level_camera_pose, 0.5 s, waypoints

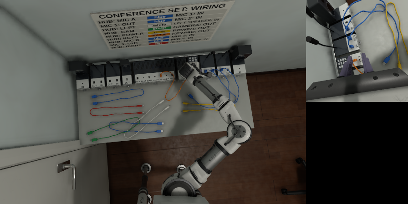R 263 1177 317, 46 87 17, 5 16 -99, 28. Base. Camera 1319, 0 99 13, 100 0 0
R566794329546587517505516401028 B500500500

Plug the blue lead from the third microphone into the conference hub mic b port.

R567796312505593537475537411031
